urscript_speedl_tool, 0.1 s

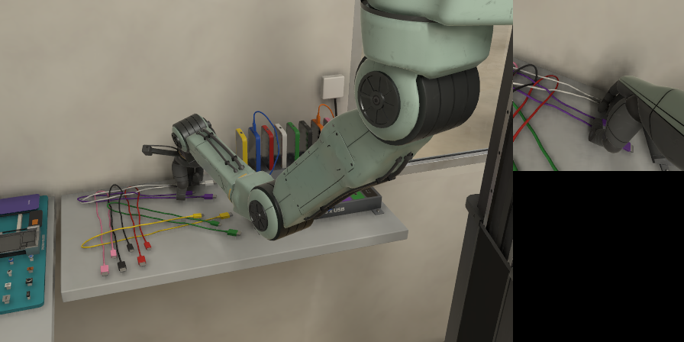R -197 765 1310, -12 99 -1, -2 0 100, 6, tips 22 38 129, 24 74 130, 8 52 90, -13 49 80. Camera 1612, 0 47 88, 100 1 0

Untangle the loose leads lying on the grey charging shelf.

speedl(in_tool([0.000, 0.000, 0.000, 0.00, 0.00, 0.00]), a=5)
rq_move(247)
set_thumb([0.000, 0.031, -0.023])
set_index([0.010, -0.031, -0.020])
set_middle([0.000, -0.004, -0.017])
set_ring([0.000, 0.000, -0.021])
